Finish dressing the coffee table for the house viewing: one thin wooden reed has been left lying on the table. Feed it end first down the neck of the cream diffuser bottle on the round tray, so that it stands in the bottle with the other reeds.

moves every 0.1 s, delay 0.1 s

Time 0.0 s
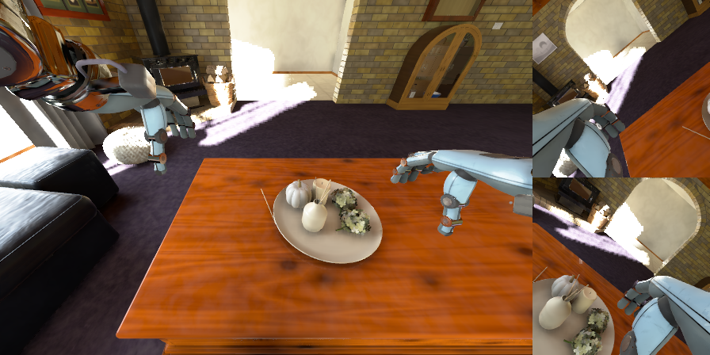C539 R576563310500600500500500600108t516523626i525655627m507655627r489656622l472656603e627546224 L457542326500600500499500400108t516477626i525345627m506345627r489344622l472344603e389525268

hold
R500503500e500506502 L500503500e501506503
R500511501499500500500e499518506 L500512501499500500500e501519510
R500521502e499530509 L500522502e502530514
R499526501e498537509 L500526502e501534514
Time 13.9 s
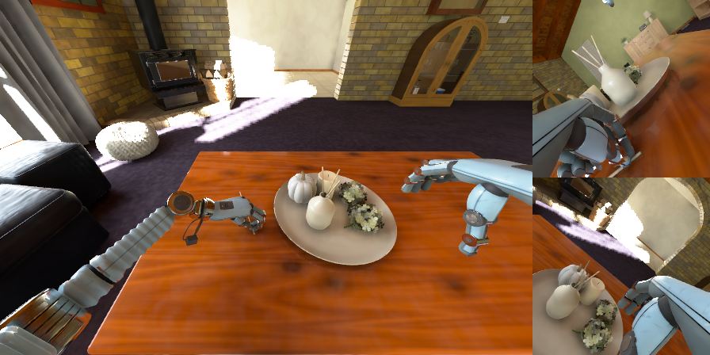C539 R576561301500600500500500600108t516523626i525655627m507655627r489656622l472656603e626530208 L489628342517598506406518470000t516413624i525406627m507406626r491437568l479439560e412590265

L503501504t502487494r500500496l501500497
L504501505t502487493r500500496l501500497
L504501507t502486493m499509496r500500496l500500497
L504501507i498510496r499500496l500500497
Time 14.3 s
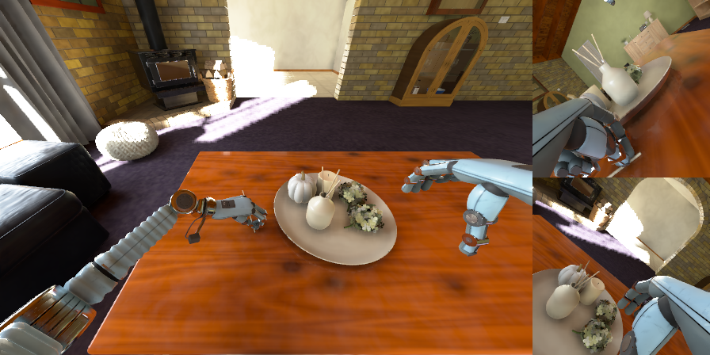C539 R576561301500600500500500600108t516523626i525655627m507655627r489656622l472656603e626530208 L490628343518598506406518470000t516412623i525406626m506406626r491438564l479439556e414590267

L504501507l500499497
L503501506r499499498
L503500505r500498498l500499498
L501498503
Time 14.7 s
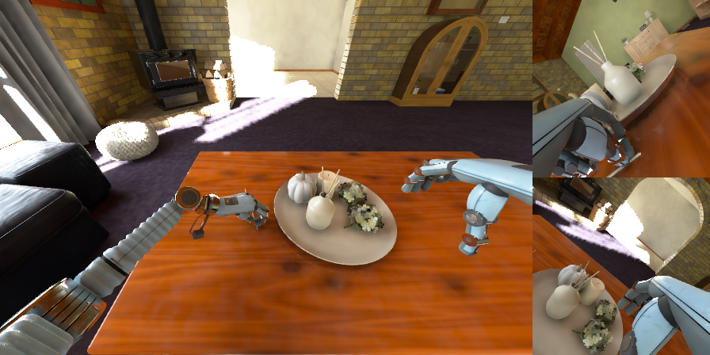C539 R576561301500600500500500600108t516523626i525655627m507655627r489656622l472656603e626530208 L492628346518598506406518470000t515412623i525407626m506406626r490438560l478438552e416589270

L501495501
L500490500r499498499
L500486499
L499490500
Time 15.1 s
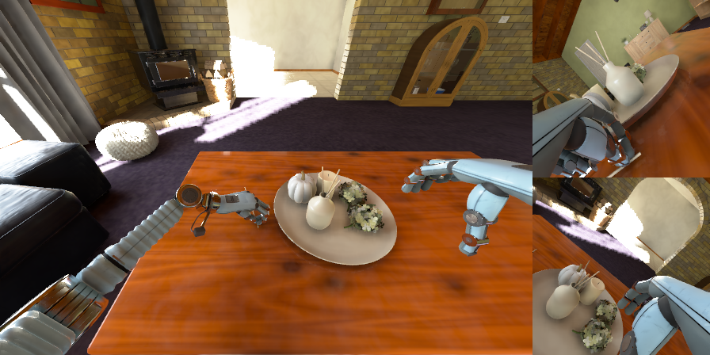C539 R576561301500600500500500600108t516523626i525655627m507655627r489656622l472656603e626530208 L492626347517598506406518470000t515412623i525407626m506406626r491436558l478438551e416588270

L500496500
L500499500499500499500
hold
hold
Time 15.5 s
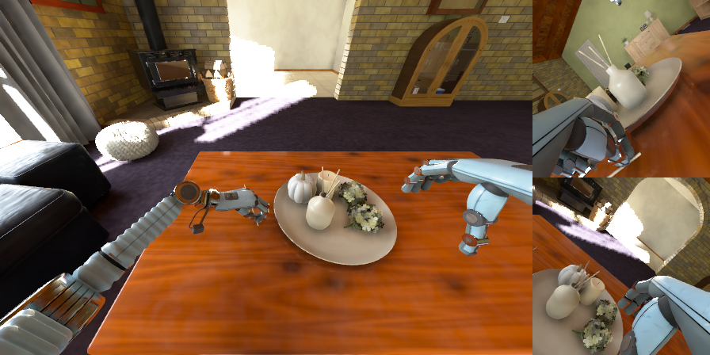C539 R576561301500600500500500600108t516523626i525655627m507655627r489656622l472656603e626530208 L492624347518598505406518470000t515412623i525407626m506406626r490435558l478438551e416588271

hold
Le492489504
L501500500e485479507
Le484475509
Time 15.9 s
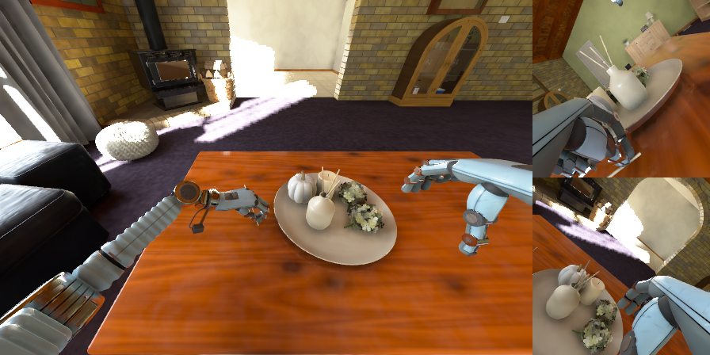C539 R576561301500600500500500600108t516523626i525655627m507655627r489656622l472656603e626530208 L492624347518598505406519470000t515412623i525407626m506406626r490435558l478438551e415586271

Le487476508
Le489476508
Le491476508
Le493477508
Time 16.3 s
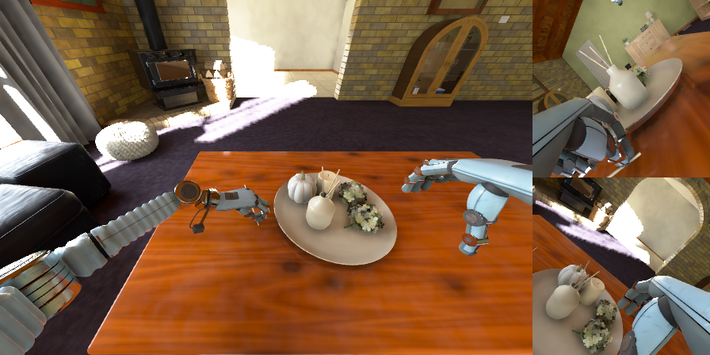C539 R576561301500600500500500600108t516523626i525655627m507655627r489656622l472656603e626530208 L493624347518598505406519470000t515412623i525407626m506406626r490435558l478438551e409575275

L499496499500499499500e495483505
L499491499499497497500e494491500
L500485500498495494500e493497496
L502481499496493491500e492499493
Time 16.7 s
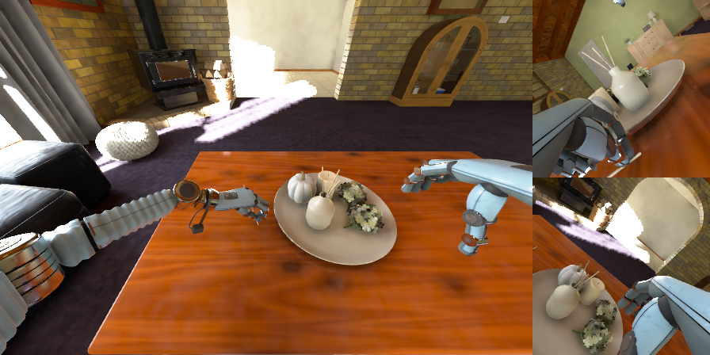C539 R576561301500600500500500600108t516523626i525655627m507655627r489656622l472656603e626530208 L492622347520598505407520468000t515412623i525407626m506406626r490435558l478438551e406568277

L504475498495491489500
L506472497495490487500
L507472497495490487500
L509472496495489486500
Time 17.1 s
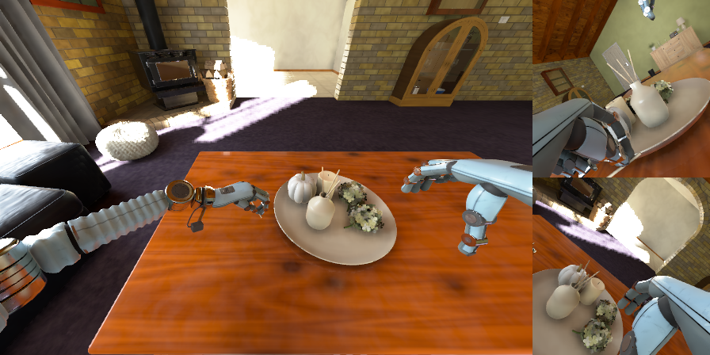C539 R576561301500600500500500600108t516523626i525655627m507655627r489656622l472656603e626530208 L495612346534594502417532455000t515412623i525407626m506406626r490435558l478438551e402567274

L510471496495489486500
L511472496495489486500
L511473495494490487500
L512474495494490487500
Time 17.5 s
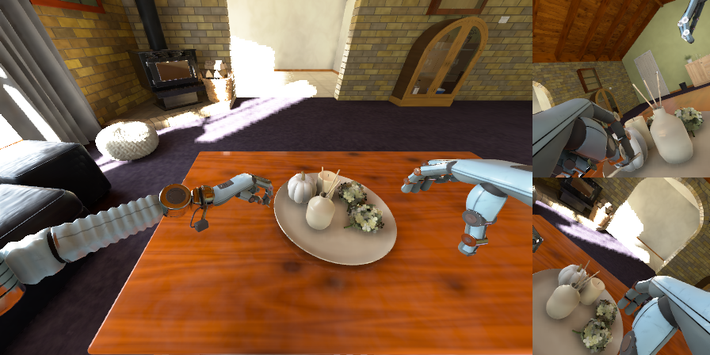C539 R576561301500600500500500600108t516523626i525655627m507655627r489656622l472656603e626530208 L500599345553585502433543439000t515412623i525407626m506406626r490435558l478438551e398566271

L513473495495489486500
L514474495495489486500
L514475495495489487500e502490507
L515475495495489487500e504495508
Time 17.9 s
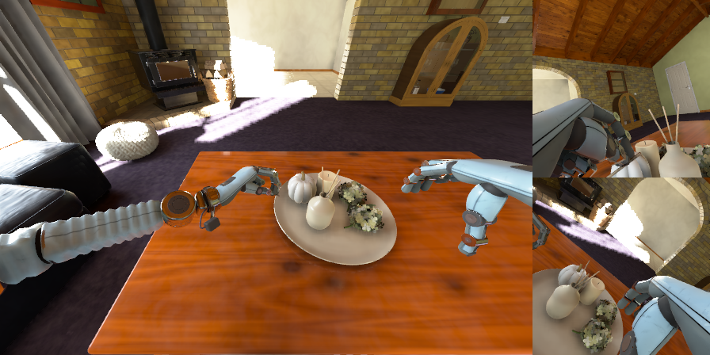C539 R576561301500600500500500600108t516523626i525655627m507655627r489656622l472656603e626530208 L506587343568573505454549426000t515412623i525407626m505406626r490435558l478438551e397560272

L516476494495489486500
L516474494495490486500
L516475495495490487500
L517476495495489487500
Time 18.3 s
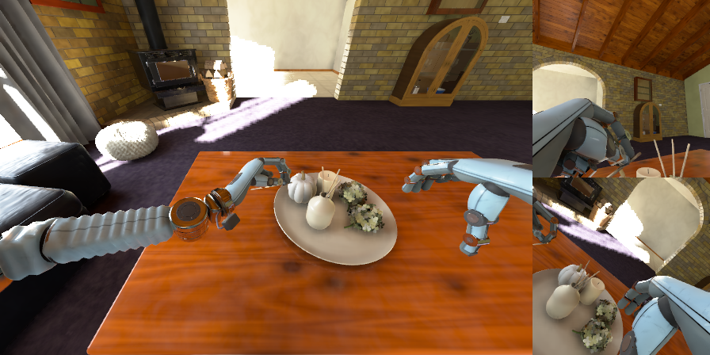C539 R576561301500600500500500600108t516523626i525655627m507655627r489656622l472656603e626530208 L513575341580558512477549416000t515412623i525407626m505406626r490435558l478438551e399559275

L518477495495489486500
L519476495495489486500
L519477495495489487500
L519478495494489487500
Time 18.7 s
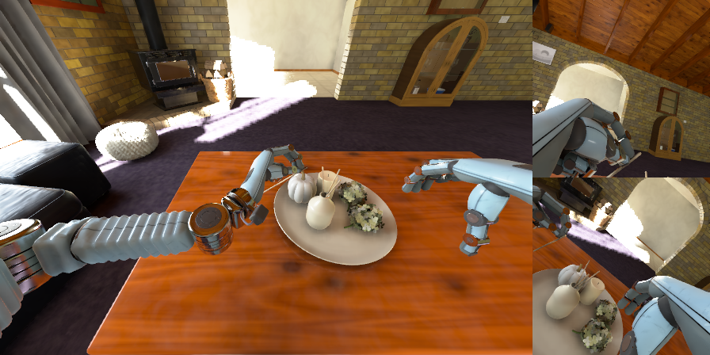C539 R576561301500600500500500600108t516523626i525655627m507655627r489656622l472656603e626530208 L521564339588543522501544410000t515412623i525407626m505406626r490435558l478438551e408564281

L520478495494489487500
L521478496495489487500
L523479496495489486500
L524480497495489486500
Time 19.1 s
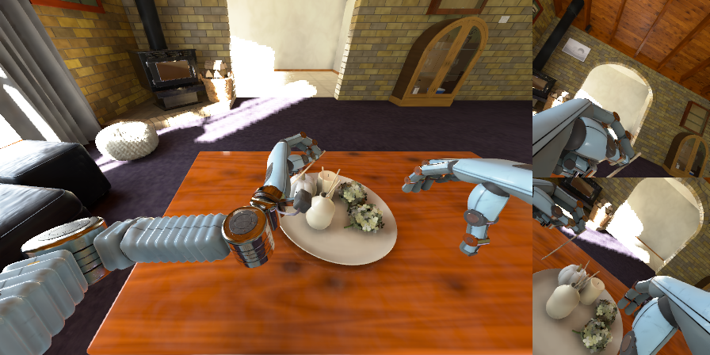C539 R576561301500600500500500600108t516523626i525655627m507655627r489656622l472656603e626530208 L530554338590528534524534409000t515412623i525407626m505406626r490435558l478438551e425571288

L524482498496489487500e556515504
L522485499496490489500
L521488500496493491500
L521491501498496495500
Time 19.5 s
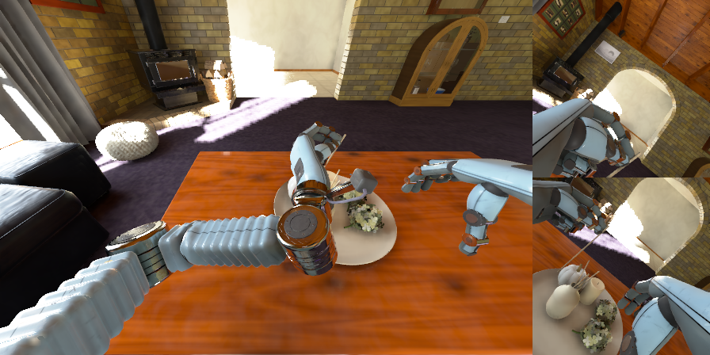C539 R576561301500600500500500600108t516523626i525655627m507655627r489656622l472656603e626530208 L540546338588514546543520412000t515412623i525407626m505406626r490435558l478438551e449577291

L518495503499498498500
L514498503500499499500
L508500502
hold
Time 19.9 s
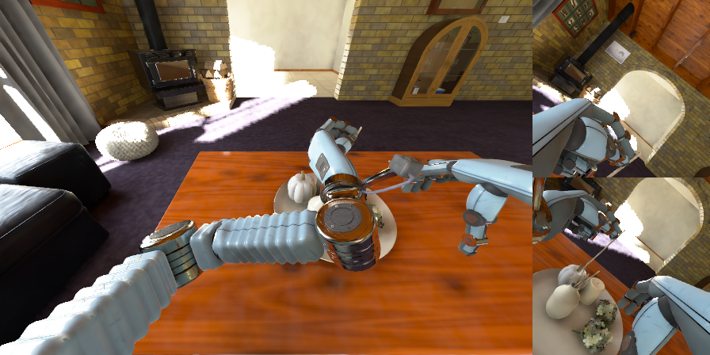C539 R576561301500600500500500600108t516523626i525655627m507655627r489656622l472656603e626530208 L548544339586510550548516414000t515412623i525407626m505406626r490435558l478438551e461577291

L500499500
hold
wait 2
L501500502
L503501505
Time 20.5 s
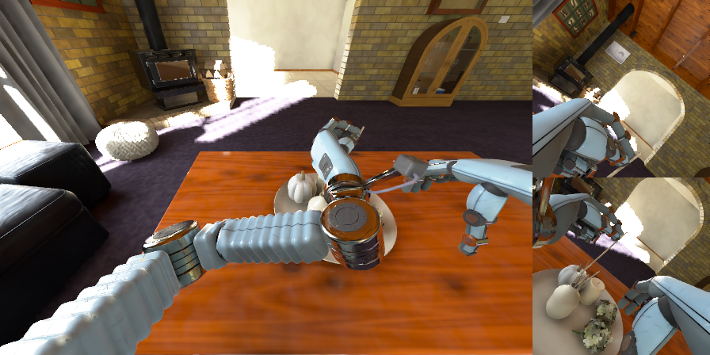C539 R576561301500600500500500600108t516523626i525655627m507655627r489656622l472656603e626530208 L549544339586510550548516414000t515412623i525407626m505406626r490435558l478438551e461577291

L504503506501500499500
L504506505
L502508504
L500509503
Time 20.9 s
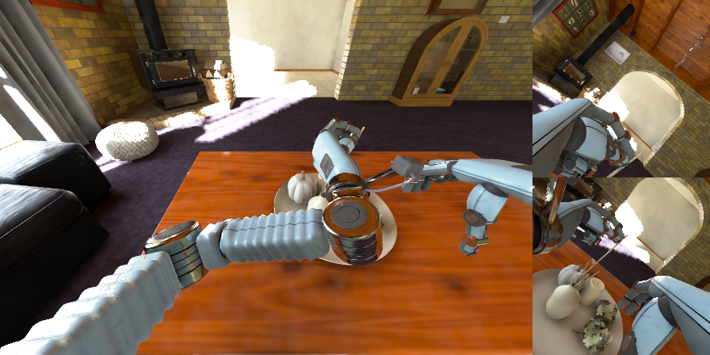C539 R576561301500600500500500600108t516523626i525655627m507655627r489656622l472656603e626530208 L550545342586509550548517414000t515412623i525407626m505406626r490435558l478438551e462577290

L498509502
L498510501e495503499
L498510500e495502499
L498510500e495504498
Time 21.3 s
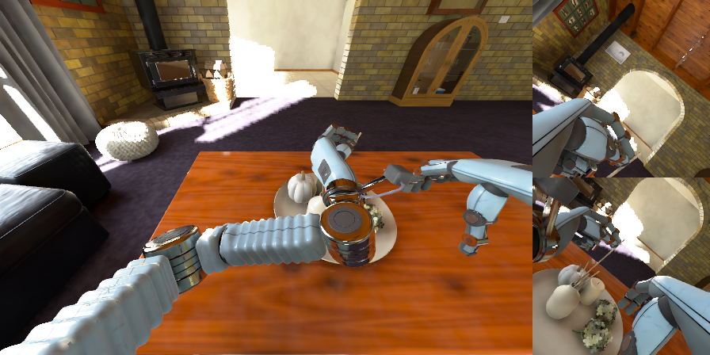C539 R576561301500600500500500600108t516523626i525655627m507655627r489656622l472656603e626530208 L550549343586509550548517414000t515412623i525407626m505406626r490435558l478438551e461579289

L498512501e495506497
L497514501e495507497
L497516501e494507496
L497517501e493507495
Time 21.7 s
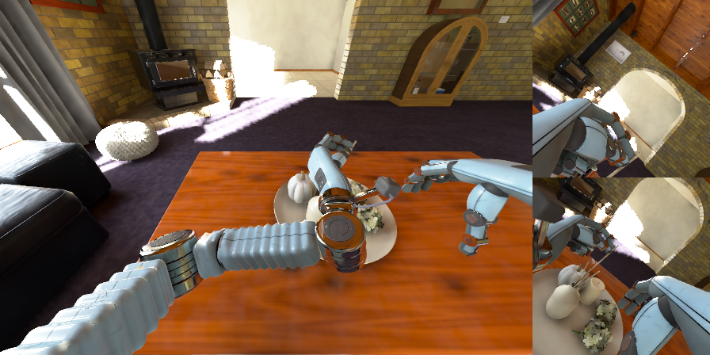C539 R576561301500600500500500600108t516523626i525655627m507655627r489656622l472656603e626530208 L549555343586509550548517414000t515412623i525407626m505406626r490435558l478438551e459581288

L496520502e493508494
L496522502e492509494
L495522502e493509494
L495523502e493509494
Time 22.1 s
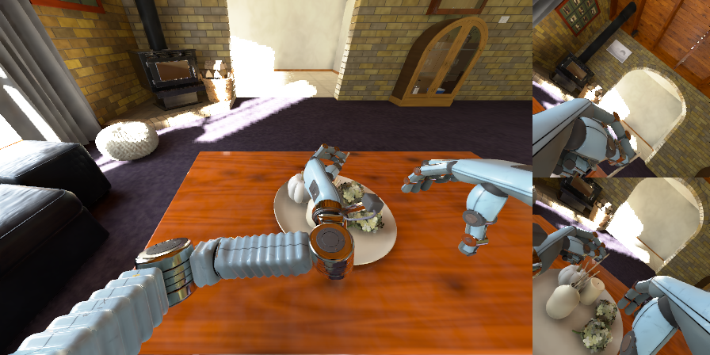C539 R576561301500600500500500600108t516523626i525655627m507655627r489656622l472656603e626530208 L548564344586509550548517414000t515412623i525407626m505406626r490435558l478438551e456584286

L496523502e494509494
L496522502e494508494
L496520501e495506494
L497517501
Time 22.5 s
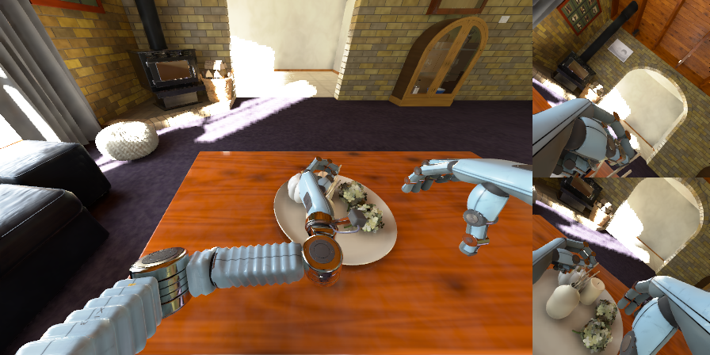C539 R576561301500600500500500600108t516523626i525655627m507655627r489656622l472656603e626530208 L546573345586509550548517414000t515412623i525407626m505406626r490435558l478438551e453588283

L498511501
L499507500
L499503500
hold
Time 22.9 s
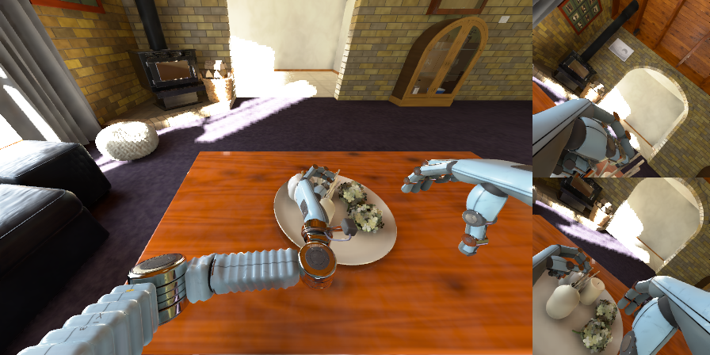C539 R576561301500600500500500600108t516523626i525655627m507655627r489656622l472656603e626530208 L545579345586509550548517414000t515412623i525407626m505406626r490435558l478438551e452590282

hold
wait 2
L499498500
hold
L500499499
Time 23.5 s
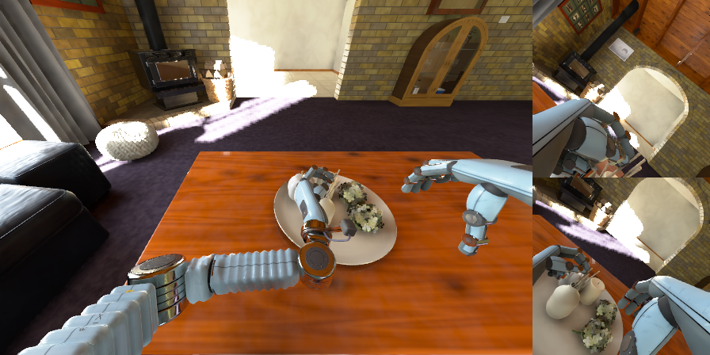C539 R576561301500600500500500600108t516523626i525655627m507655627r489656622l472656603e626530208 L545579346586509550548516414000t515412623i525407626m505406626r490435558l478438551e452590282

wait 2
Li498509497
Lt502493496i499505498m501505497r500500502l501500502
Lt501505501i500497500m501497500r500500505l501501503
Lt501511503i501491501m501492501r500502510l502501510
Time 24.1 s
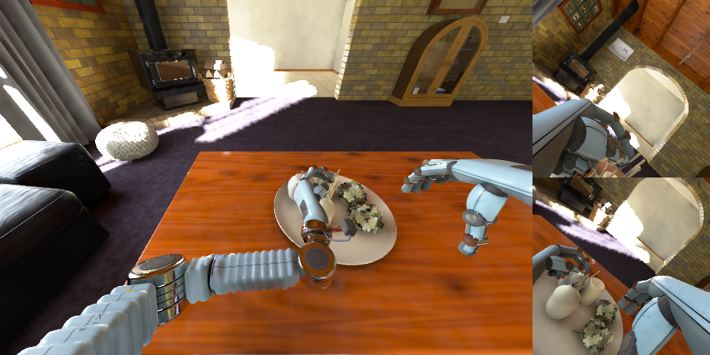C539 R576561301500600500500500600108t516523626i525655627m507655627r489656622l472656603e626530208 L545579345586509550548516414000t516412623i525406626m506406626r490435558l478438551e452590282

Lt500511503i501491501m500492501r500501507l501501506
Lt500509502m500494501
L499499500r500500503l501500502
L496499499
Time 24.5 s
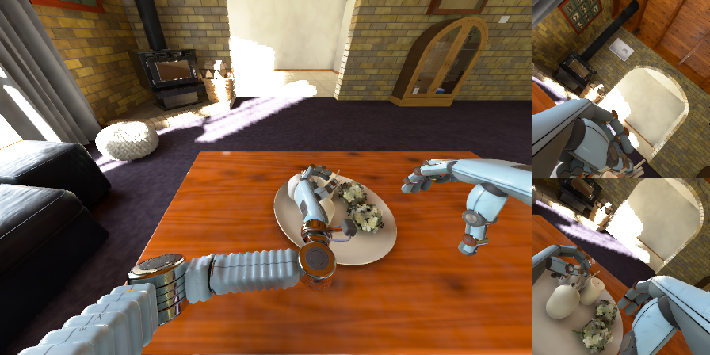C539 R576561301500600500500500600108t516523626i525655627m507655627r489656622l472656603e626530208 L545579345586509550548516414009t516423626i526397627m507398627r490437567l479439559e452590282

L493498497r500500503l501500502
L488496495r500500502l501500502
L483492493r500500502
L477485490e477496501
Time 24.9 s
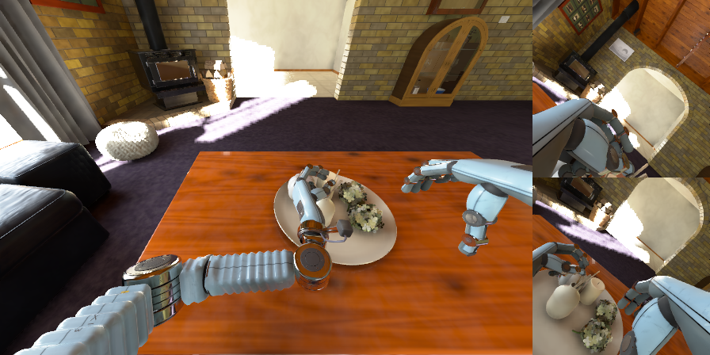C539 R576561301500600500500500600108t516523626i525655627m507655627r489656622l472656603e626530208 L542578344586509550548516414012t516425626i526397627m507397627r490437570l479439562e449590281

L473479489e473493502
L472475489e473492501
L473474489e476492501
L479478492
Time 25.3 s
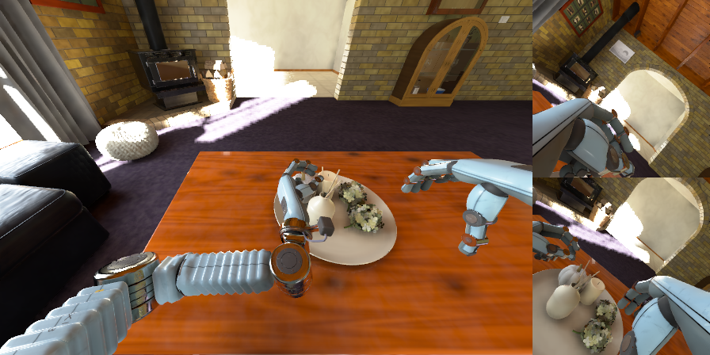C539 R576561301500600500500500600108t516523626i525655627m507655627r489656622l472656603e626530208 L531570340586509550548516414012t516425626i526397627m507397627r491437571l479440563e439588281

L487485495
L494492497501500499500
hold
hold
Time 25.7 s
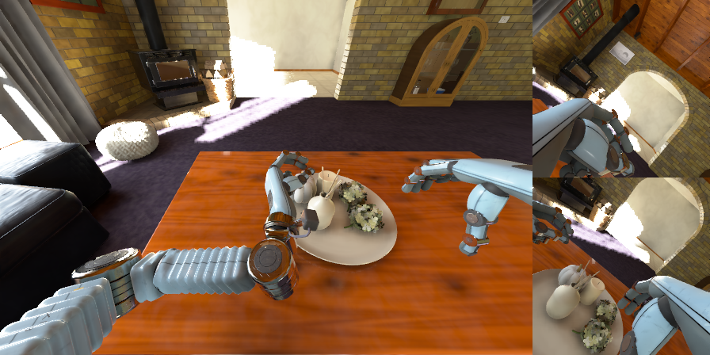C539 R576561301500600500500500600108t516523626i525655627m507655627r489656622l472656603e626531208 L524564337586509550548516414012t516425626i526397627m507397627r491437571l479439563e433586282

hold
hold
hold
hold
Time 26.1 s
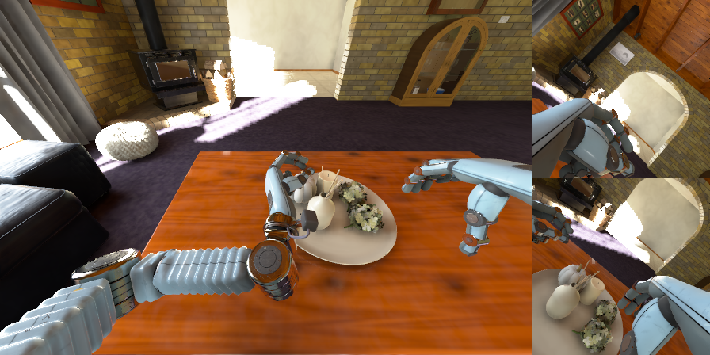C539 R576561301500600500500500600108t516523626i525655627m507655627r489656622l472656603e626531208 L524564337586508550548517414012t516425626i526397627m507397627r491437571l479439563e433586281

hold
hold
hold
hold
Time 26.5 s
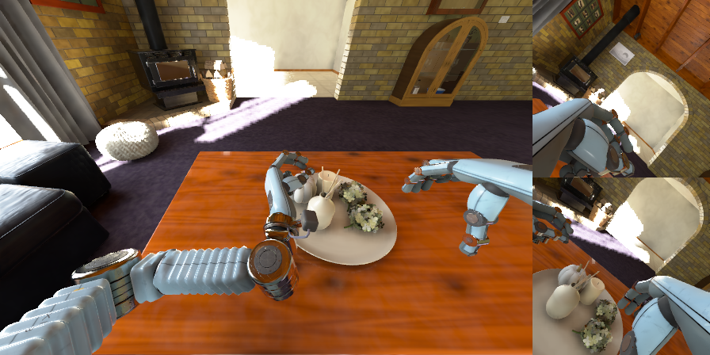C539 R576561301500600500500500600108t516523626i525655627m507655627r489656622l472656603e626531208 L524564337586508550548517414012t516425626i526397627m507397627r491437571l479439563e433586281

done
